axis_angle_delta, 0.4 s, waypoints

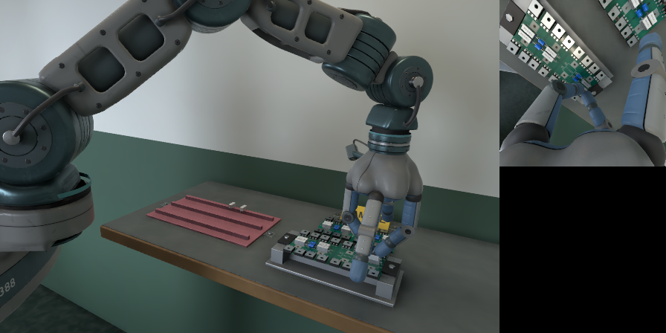R 696 81 70, 0 0 -100, 83 -56 0, 0, tips 0 -9 157, 116 0 145, 0 10 157, -116 0 144. Base. Camera 455 -417 341, 6 96 -27, 100 -6 3

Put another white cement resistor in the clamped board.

position: 0.0 0.0 -0.8; gripper: 0.0; thumb: 0.0 0.2 -0.2; index: 0.0 0.0 0.0; middle: 0.0 -0.3 -0.2; ring: 0.0 0.0 0.0
base: 0.0 0.0 0.0
